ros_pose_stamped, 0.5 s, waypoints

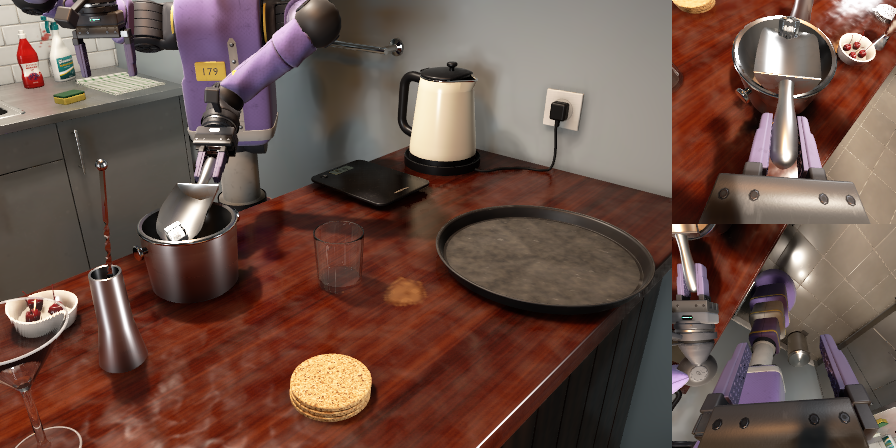R 341 -143 1262, 0 0 -100, 0 -100 0, 68. L 398 16 1089, 84 -10 -53, -11 -99 1, 21. Camera 1366 245 1466, -90 -1 -44, 0 100 -2
right_pose: {position: {x: 0.3414, y: -0.1434, z: 1.2617}, orientation: {x: 1.000, y: 0.000, z: -0.001, w: 0.000}}
right_gripper: {position: 0.0680}
left_pose: {position: {x: 0.3976, y: 0.0155, z: 1.0895}, orientation: {x: 0.875, y: -0.047, z: 0.481, w: 0.030}}
left_gripper: {position: 0.0214}

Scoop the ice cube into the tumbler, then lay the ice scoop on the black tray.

right_pose: {position: {x: 0.3414, y: -0.1436, z: 1.2614}, orientation: {x: 1.000, y: 0.000, z: -0.001, w: 0.001}}
left_pose: {position: {x: 0.3956, y: 0.0155, z: 1.0995}, orientation: {x: 0.841, y: -0.047, z: 0.538, w: 0.031}}
left_gripper: {position: 0.0002}
